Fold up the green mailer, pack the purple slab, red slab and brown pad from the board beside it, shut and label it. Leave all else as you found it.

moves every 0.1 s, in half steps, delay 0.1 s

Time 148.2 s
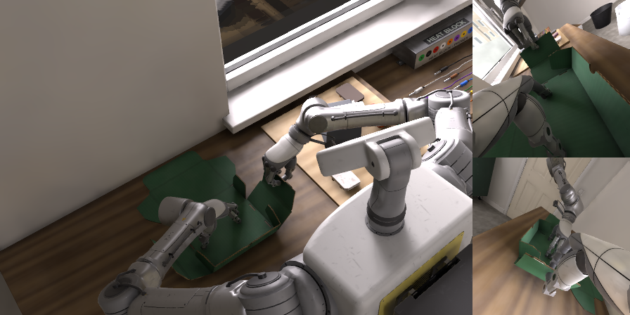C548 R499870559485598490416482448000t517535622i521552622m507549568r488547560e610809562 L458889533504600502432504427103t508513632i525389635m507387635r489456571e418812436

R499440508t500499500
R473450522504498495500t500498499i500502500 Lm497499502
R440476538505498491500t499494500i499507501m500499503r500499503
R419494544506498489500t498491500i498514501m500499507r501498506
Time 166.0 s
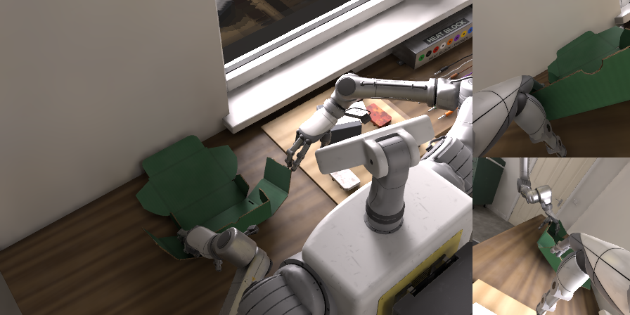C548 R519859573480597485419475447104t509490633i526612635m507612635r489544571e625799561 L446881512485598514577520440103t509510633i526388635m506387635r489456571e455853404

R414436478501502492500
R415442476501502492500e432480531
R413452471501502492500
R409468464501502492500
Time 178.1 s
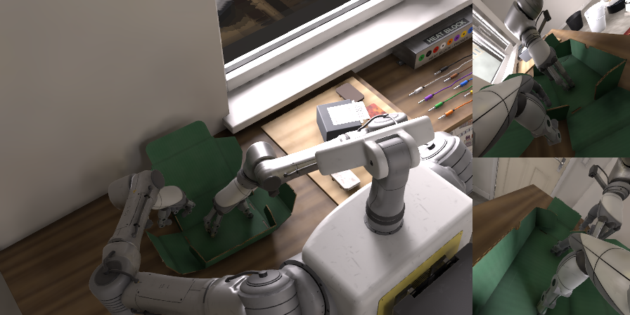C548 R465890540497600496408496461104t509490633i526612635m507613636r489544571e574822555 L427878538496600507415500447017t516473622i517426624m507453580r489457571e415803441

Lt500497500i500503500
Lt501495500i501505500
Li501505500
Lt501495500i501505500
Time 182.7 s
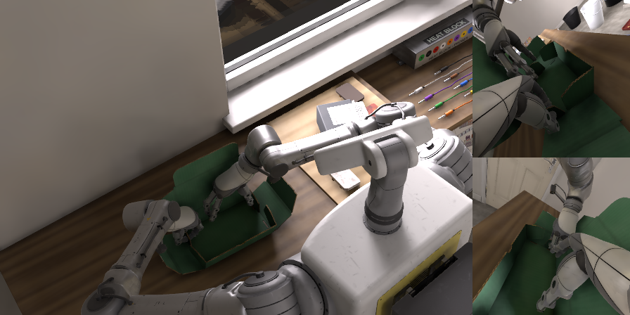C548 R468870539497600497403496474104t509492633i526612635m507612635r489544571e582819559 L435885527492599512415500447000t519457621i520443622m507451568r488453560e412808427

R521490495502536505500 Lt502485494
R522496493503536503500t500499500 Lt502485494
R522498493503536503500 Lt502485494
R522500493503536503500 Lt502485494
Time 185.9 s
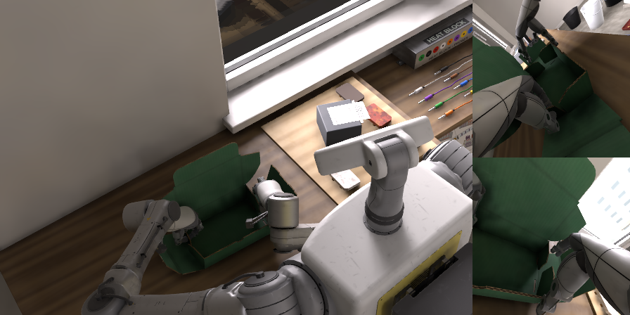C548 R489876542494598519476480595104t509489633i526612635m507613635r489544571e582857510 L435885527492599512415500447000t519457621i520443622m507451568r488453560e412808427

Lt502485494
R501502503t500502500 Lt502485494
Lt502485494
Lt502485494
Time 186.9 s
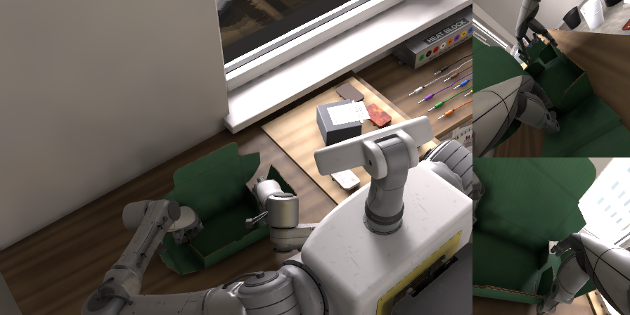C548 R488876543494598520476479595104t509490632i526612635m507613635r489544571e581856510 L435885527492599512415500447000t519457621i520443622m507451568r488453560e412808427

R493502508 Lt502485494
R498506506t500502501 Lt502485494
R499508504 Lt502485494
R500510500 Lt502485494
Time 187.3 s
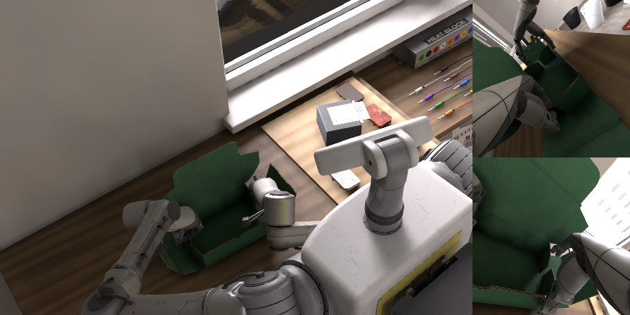C548 R487876544495598520475479595104t509491633i526612635m507613635r489544571e580856511 L435885527492599512415500447000t519457621i520443622m507451568r488453560e412808427

R502512501 Lt502485494
R502512501 Lt502485494
R502512501 Lt502485494
R502512501 Lt502485494
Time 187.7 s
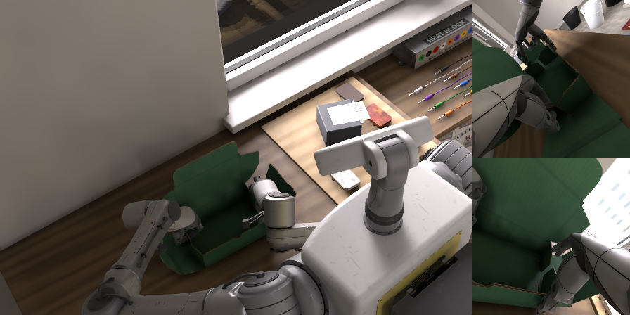C548 R486878544494598520475479594104t509492633i525614634m507613635r489544571e581856510 L435885527492599512415500447000t519457621i520443622m507451568r488453560e412808427

Ri500497501 Lt502485494
Lt502485494
Ri500495502 Lt502485494
R501508503 Lt501488496i502511495
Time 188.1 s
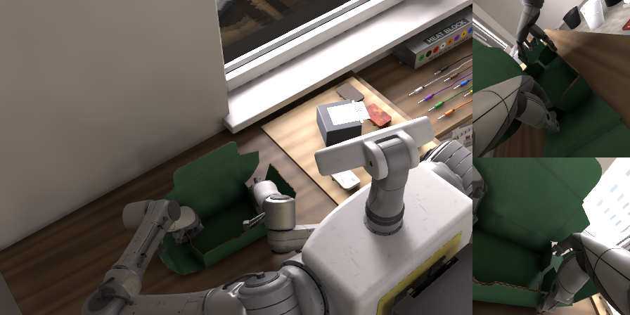C548 R486878544494597522475478594104t509492633i525615634m507613635r489544571e581856510 L435885527492599512415500447000t519457621i520443622m507451568r488453560e412808427

R501510503i500494502 L501510496t501495498i501504498
R501514503 L501508496t500501500i500499500
Ri501494502 L501504498
L501502498t500501500
Ri501493502 L501500498t500501500i500499500
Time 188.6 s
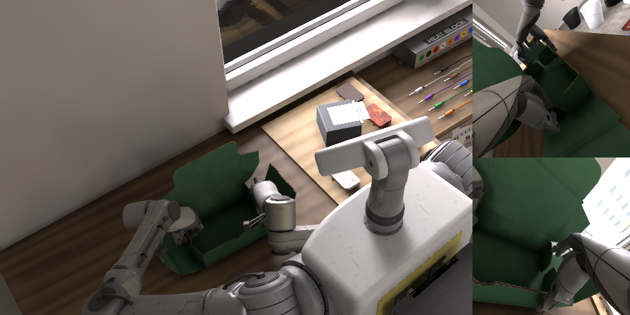C548 R486878544493597522475477594104t509492633i525614634m507613635r489544571e582857510 L435885526492599512415500447000t518458621i519441623m507451567r488453560e412808427

L501492498t500503500i500498500
L499460497t499507500i499493500m500500502r500501503
Ri500493502 L496422494501498498500t498510501i498488500m500502507r500501505
L486406480500498494500m500502508r500501506
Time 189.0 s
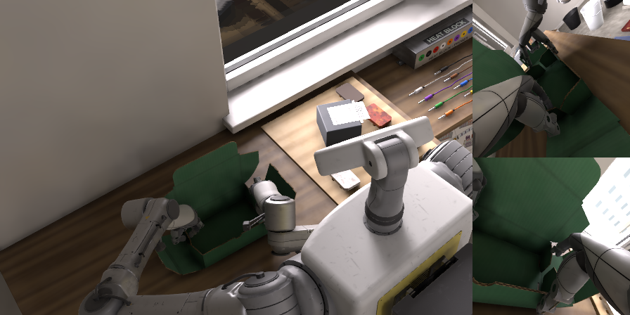C548 R486878544493597523476476594104t509491633i525613635m507613635r489544571e582857510 L434877525493599512415500447005t517465622i518434623m507452570r489454563e410804425

L475412462500500489500i499495501m500501508r500501506
Ri501494502 L462428446501500485500m500500506r501501505
L448444437500500483500t500501500r501502504
L433470438500500481500
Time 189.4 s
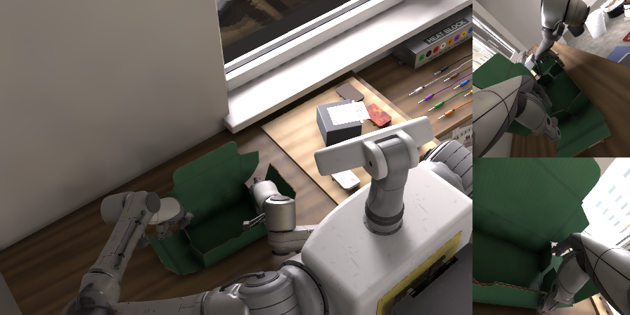C548 R486878544493597523476476594104t509491633i526613635m507613635r489544571e582857510 L427862515501599513416508447012t516469622i518428624m507453579r489456570e404796413

L421494440500500481500r500501502e495492460
L416512443500500481500e499502472
Ri500492502 L415518447500500483500e503510484
L417524447500500483500e506516496
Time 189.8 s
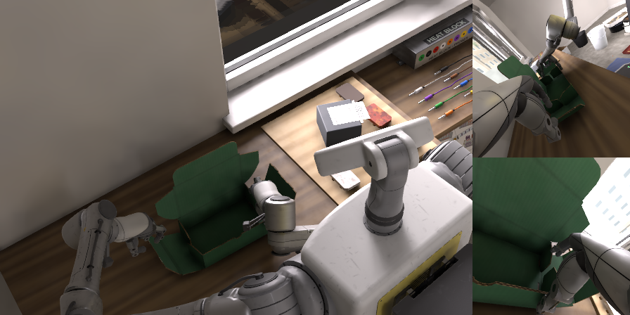C548 R486878544493597523476476594104t509492633i526613634m507613635r489544571e582857510 L410863503514598514418520447012t516470622i518428624m507453580r489457571e404796406

L420522451501500485500e504514506
Ri501492502 L446514466501500492500
L481504489499500497500
hold
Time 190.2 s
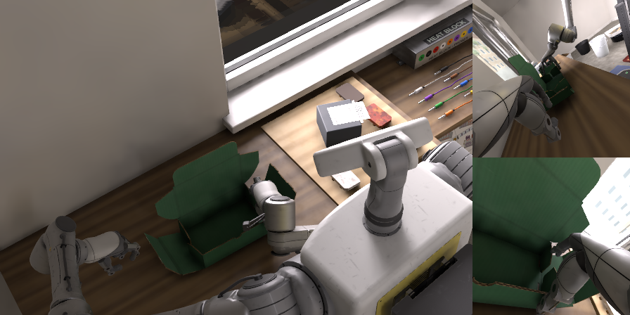C548 R486878544493597523476476594104t509491633i525612635m507613635r489544571e582857510 L399866496522596515419526447012t516470622i518428624m507453580r489457572e405797406

hold
hold
hold
Ri500494501
hold
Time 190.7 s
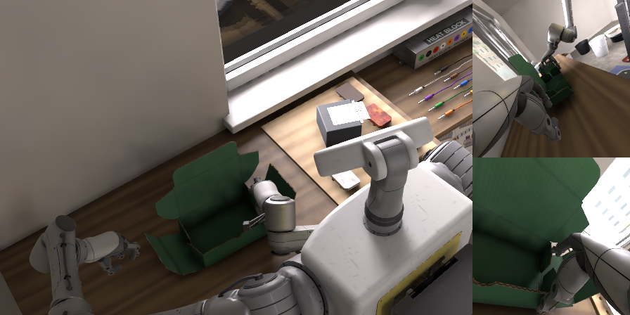C548 R486878544493597523476476594104t509491633i525612635m507613635r489544571e582857510 L399866496521597514419526447012t516470622i518428624m507453580r489457572e405797406

Ri501495501
Ri501496500
hold
Ri501497500
Ri501498500 Lt500501501i500499501m500500501
Ri501498500 Lt498506506i499491507m499499507
Ri501498500 Lt496520512i501478512m498488534
Lt494533510i504467509m498459550
Ri501499500 Lt494532504i507474504m500444544
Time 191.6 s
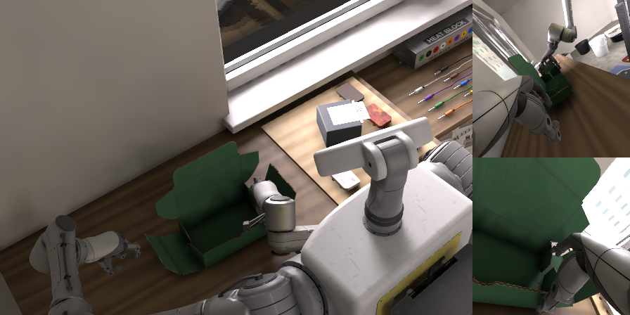C548 R486878544493597523476476594104t509491633i526613634m507613635r489544571e582857510 L399866496521597514419526447036t513482632i517411635m506449603r489457572e405797406

Ri501499500 Lt497521499i506487500m502448520
Ri501499500 Li505493499m502474503
Ri501499500 Lm501487499
Lm500495500
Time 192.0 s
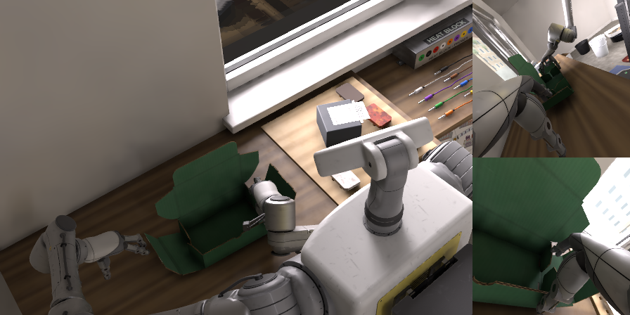C548 R486878544493597523476476594104t509492633i526614634m507613635r489544571e582857510 L399866496521597514419526447102t509509633i525389635m507391635r489457572e405797406

Ri501500499 L504504501499500502500t500498500i500501500m500505500
L504514501496500505500t501494500i500505500m500511500
L504522501495500507500t501491501i500507500m500512500
L506526502495500507500t502490500i500505498m500510500
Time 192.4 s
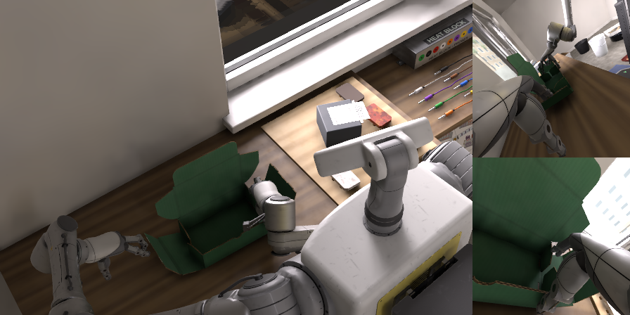C548 R486878544493597523476476594104t509492633i526615634m507613635r489544571e582857510 L399868496519597513419523446092t510505634i525396637m507397635r489457572e405798407

L506526502495498509500t502490500i500503498m500510500
L505526504495498509500t502490500i500504499m500511500
L503526503495500509500t502490500i500507500m500511500
L504526501495500507500t502490500i500510500m500511500
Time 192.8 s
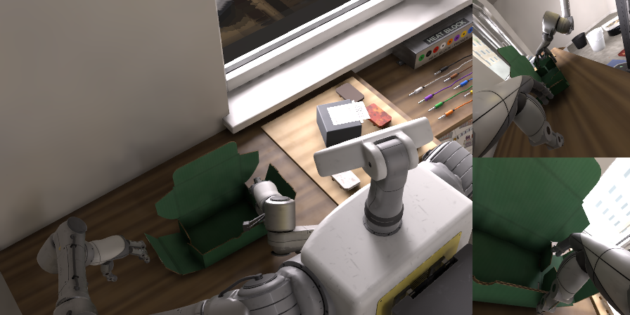C548 R486878544493597523475476594104t509492633i526615634m507613635r489544571e582857510 L399874496514599509418517445070t512492634i525401635m507410635r489457572e406800408

L504526501495500509500t502489500i500511500m500505500
L506526502495500509500t501497500i500511500m500504500
Ri501499500 L514520507t500497500i500505500
L530506517503500497500t500498500i500505500
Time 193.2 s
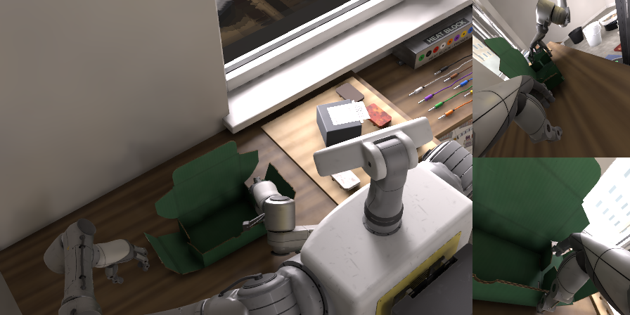C548 R486879544493597522475477594104t509493633i526616633m507613635r489544571e582857510 L400880496509599506417510445050t513483634i525415635m507418635r489457572e406802409

L544498526505500491500t500501500i500501500e506510513
Ri501498500 L551494531508500490500t500495500i500504500m500503500r500500499e506510513
L545492529509500486500t501487498i500507499m500506498r500500497
L535490521513500481500t501480496i499510498m500509497
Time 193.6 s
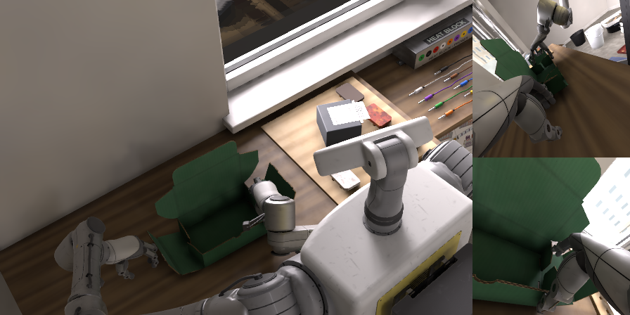C548 R486879544493597522475477594104t509493633i526616633m507613635r489544571e582856510 L409879502514598510418517445044t514480634i525418635m507421635r489457571e408804411

L526490516514500479500t500503500i500499500m500497500r500500501
L524488515514500477500
R502508501i501497501 L524488515514500477500m500493502
R502504501 L525488513516500478500t499504501
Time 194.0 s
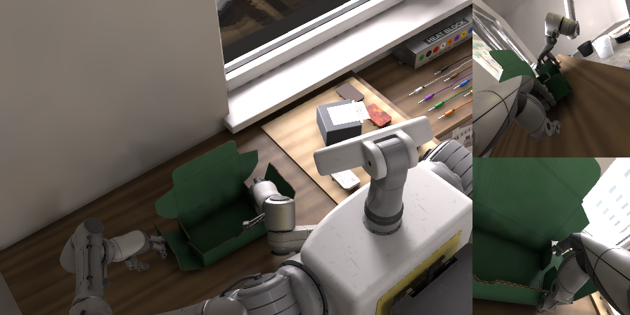C548 R486879544493597522475477594104t509493633i526617633m507613635r489544571e582856510 L415877506530594519422535448041t514478633i525420635m507420635r489457571e410809412

R502498501i500496501 L535484521516500478500
R502494501 L561478536514500479500e514524515
R502494501496500499500 L582480550510500482500m500499501e515524522
L588492552509500486500e520528528
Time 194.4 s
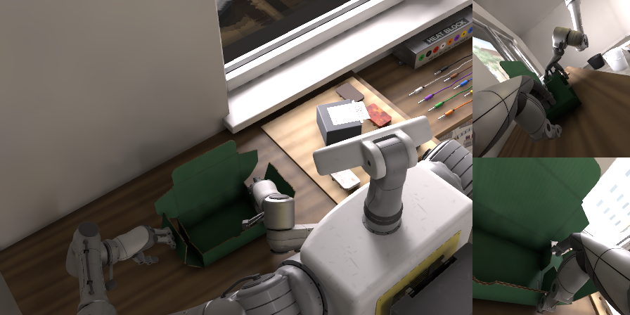C548 R486878544494598521475478594104t509493633i526613634m507613635r489544571e581857510 L424873512543586529429552452044t514480634i525420635m507419635r489457571e413814414

L579506547
Ri500502499 L563516539499500504500i500498501
L543516528495500509500i500499500m500499500
Ri500503498 L521510514
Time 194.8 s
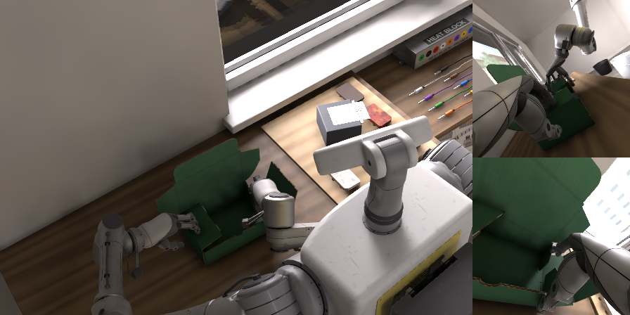C548 R486877544494598521475478594103t509493633i526612635m507613635r489544571e581856510 L439875521545584530430555454045t514480634i525418636m507419635r489457571e416818419

Rt500501500i500504498
Ri500504498
Ri500504498
Ri500504498 Lm501501500
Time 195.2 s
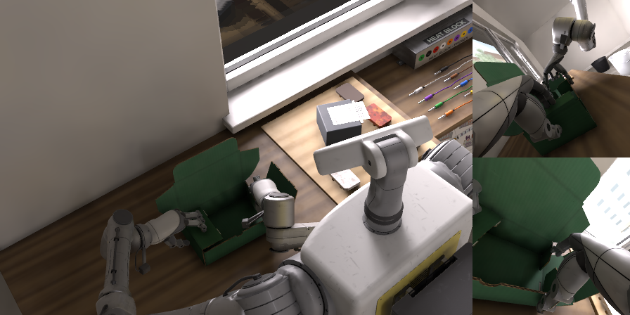C548 R486877544494598521475479594104t509494633i526614634m507613635r489544571e581856510 L440875522544585530430553453045t514480634i525418635m507418635r489457571e416818419

L503500499t500499500m501500500
L504502499495500509500t501496500i500503500
L508506503486500521500t501495500i500504500m499500500
L509506503479500531500t501495500i500499500m499500500e476456521
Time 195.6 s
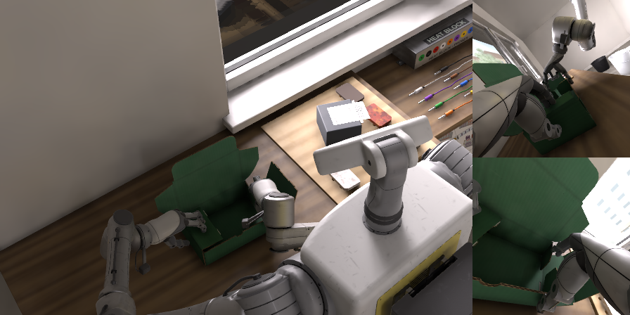C548 R486878544494598521475479594104t509494633i525615634m507613635r489544571e581856510 L440876522541587527428549452043t514478634i525419635m507417635r489457571e415815419

L509506503478500533500t501496500i500498500e475448523
L508506503478500533500t501496500
L506508502478500533500t501496500
Ri501502499 L504510501480500533500
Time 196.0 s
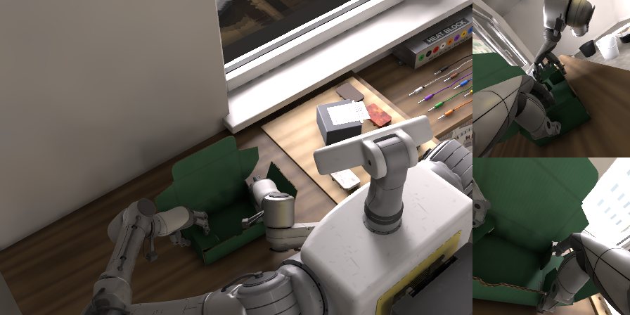C548 R486878544494598521475479594104t509494633i525615634m507613635r489544571e581856510 L441878523520597512419523446038t515472634i525418635m506417635r489457571e410805424

L504512501480500533500t501497500
L501512498485500524500t500495499i500503500m500504500
L499512497492500512500t500495499r500500498
L497512497t500496499i500504500
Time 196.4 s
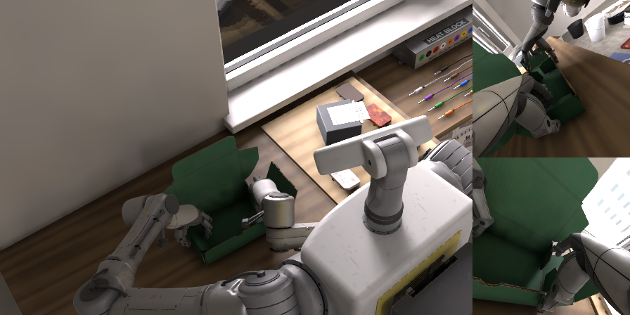C548 R486878544494598521475479595104t509493633i526615634m507613635r489544571e581856510 L440881522500600500417500444033t516468634i525419635m506418635r489457571e409801429

L495508496t500497499i500504500m500503499r500500497
L496506494t500498499m500503499
Lt500498500r500500499
Lt499499500m500502500
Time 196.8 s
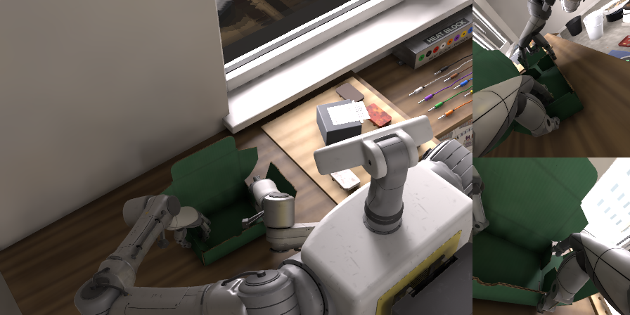C548 R486877544494598521475479594104t509494633i526615634m507613635r489544571e581856510 L439882522500600500417500444026t516464633i526422635m506421635r489456568e409801429

Lt499499500i500502500m500502500
L497504497505500493500t499499500i500503500m500503500
L494506494512500485500t499499500
L491508490514500477500t500498500
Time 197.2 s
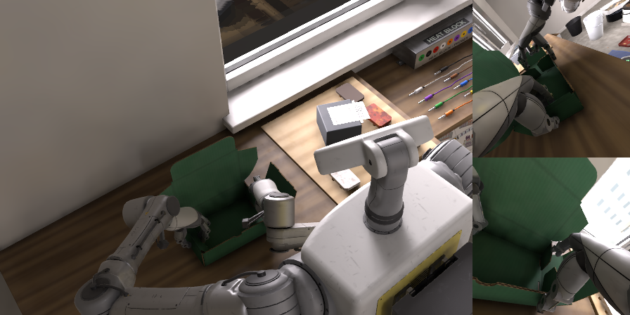C548 R486878544494598521475479594104t509494633i526615634m507613635r489544571e581856510 L439882522503600502417504445024t516463633i526423636m507422635r489456567e410803427

L489508490515500476500i500503499
L491510490511498481500t500497499m500503499e507524486
Lt500495499i499504499
Ri500501499 Lm500504499
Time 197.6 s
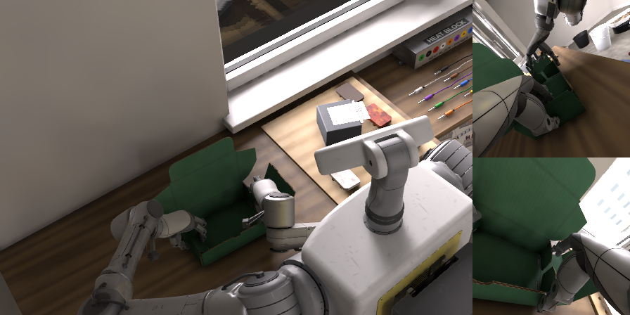C548 R486877544494598521475479594104t509494633i526615634m507613635r489544571e581856510 L438882521516598512418520446024t516464633i526423635m507422635r489455567e410806423

Lt500493498i499505499r500501499
Lt500492498m500505499
Lt500491497i500505499
Lt500490497i500506499m500505499r500501499
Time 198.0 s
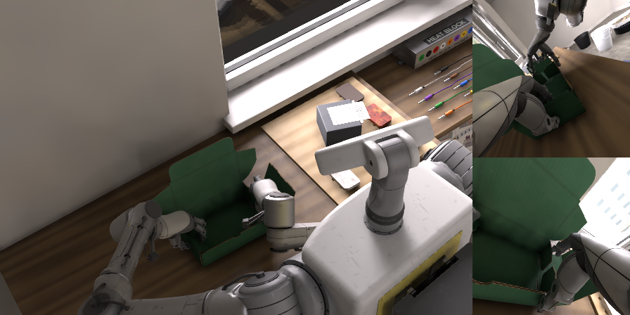C548 R486877544494598521475479594104t509494633i526615634m507613635r489544571e581856510 L438882521516598512418520446023t516463633i525424635m507423635r489455566e410806423

Lt501489496m500506498
Lt501488496i499506499m500506498
Lt501487496i499506499m500506498r500501499
Lt501486495i499507498m500506498
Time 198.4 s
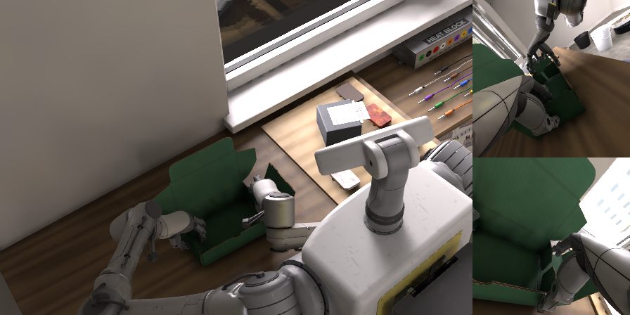C548 R486877544494598521475479594104t509494633i526615634m507613635r489544571e581856510 L438882521516598512418520446020t517462633i526425635m507425634r489454566e410806423

Lt501485495m499507498r500501498
Lt501484495i499508499m499508498
Lt501483494i499508499
Ri499501499 L499508496t501482493i499509498m500509497
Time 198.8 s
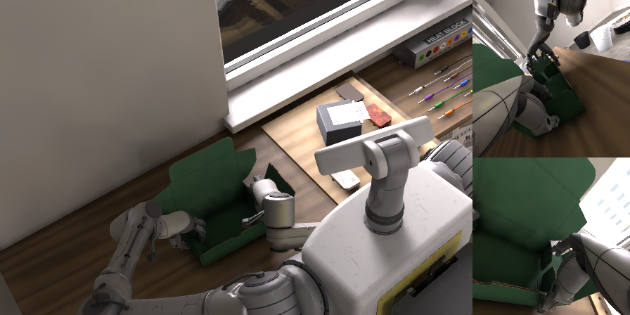C548 R486877544494598521475479594104t509494633i526615634m507613635r489544571e581856510 L438882521516598512418520446019t517461633i525426635m506425635r489454565e410806423

Lt501480493i499510498m500510497r500500498
Lt501479492i499511497
Lt502478491m500510496
Lt502478491i499511497m500511496
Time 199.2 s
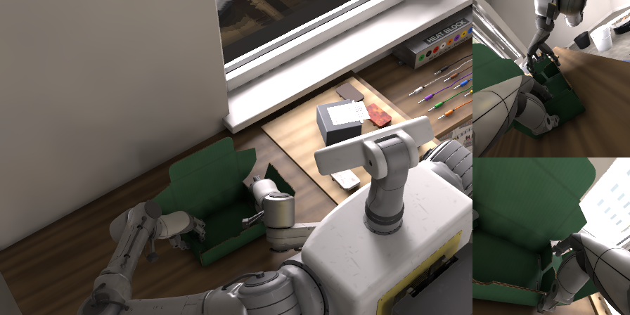C548 R486877544494598521475479594104t509493633i525615634m507613635r489544571e581856510 L438883521516598512418520446017t517460633i526427635m507426635r488453563e410806423

Ri501501499 Lt502477491i498512497
Lt502476490m499512496r500501498
Lt502475489i498513496
Lt502474488m499513495
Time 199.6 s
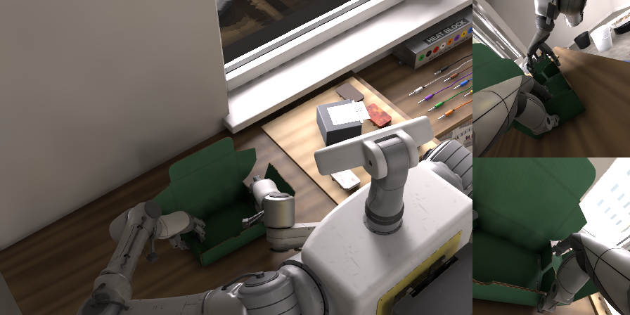C548 R486877544494598521475479594104t509493633i526615634m507613635r489544571e581856510 L438883521516598512418520446017t517460633i525427635m507426635r488453563e410806423

Lt502473488
Lt502472488i499514496m499513495r501500498
Lt502472487
Lt502472487
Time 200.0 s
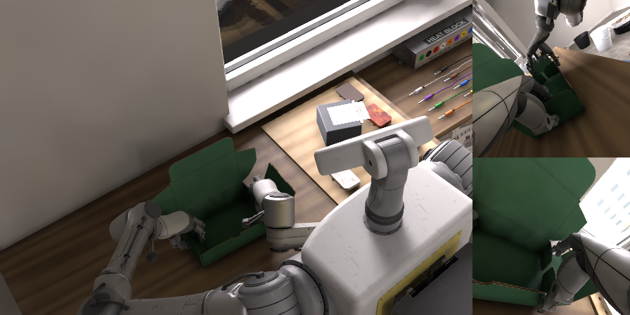C548 R486877544494598521475478594104t509493633i526615634m507613635r489544571e581856510 L438883521516598511418520446016t517460633i526427635m506427635r489453562e410806423

Ri500502499 Lt502473487
Lt502473488
Lt502473488
Lt502473488
Lt502473487
Lt502473487
Lt502473487
Lt501473488
Lt501473488
Lt501473488
Lt501473488
Lt501473487m500514494
Lt501473487
Lt501473488
Lt501473488
Lt501473488
Lt501473488
Lt501473488
Lt501473488
Lt501473488
Lt501473488
Lt501473488
Lt501473488
Lt501473488
Ri501502499 Lt501473488i498513496
Lt501473487
Lt501473487
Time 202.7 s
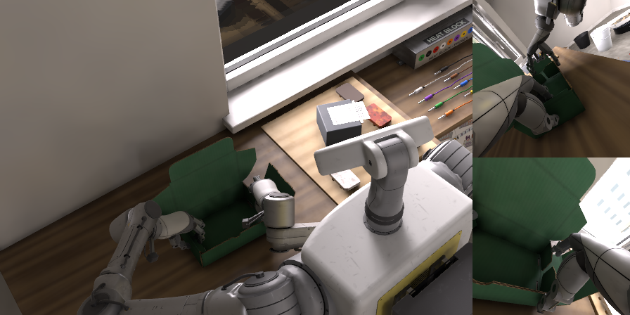C548 R486877544494598521475479594104t509494633i526615634m507613635r489544571e581856510 L438883521516598512418519446016t517460633i526427635m507427635r489452561e410806423

Ri500502499 Lt501473488
Lt501473488
Lt501473488
R502502501 L501510496498498499500t500473487
R502504501 L503514497496498501500t500473487
L503518497494500504500t500473488r500501499
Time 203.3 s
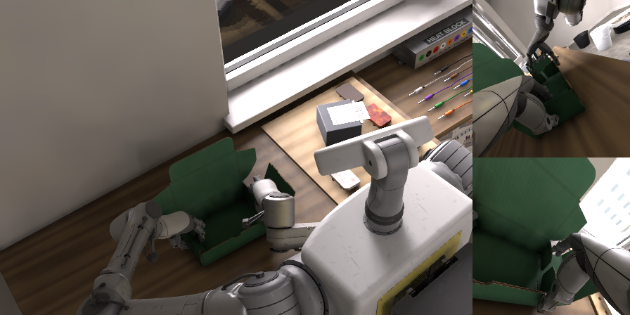C548 R486878544494598521475478594104t509494633i526615634m507613635r489544571e581856510 L438883521514598511418518446015t517459632i526428635m507427634r489452561e410806424

L503524497494500504500t500473488
Rt500498500 L503528497492498504500t503474488i498514496m499513495
Rt499497500 L503530497492498506500t503474488
R499504502t499497500 L503534497492498506500t503474488
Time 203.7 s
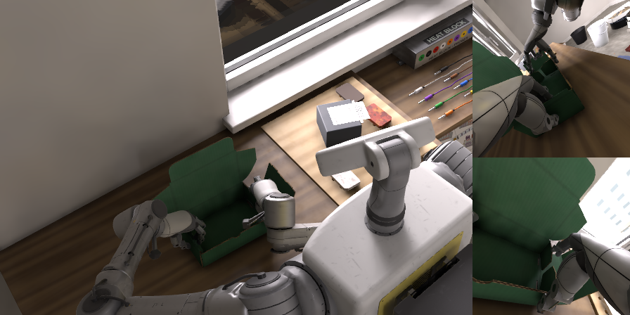C548 R486878544494598521475478594104t509493633i526616634m507613635r489544571e581856510 L438883521509599508417512446013t517459632i525430635m507429634r489452560e410805425

Rt500498500i499501499 L503538497490498503500t503474488
L503540497491498501500t502474488m500509496
L503540497492498499500t502475489
Ri500500499 L503542497492496499500t502475489
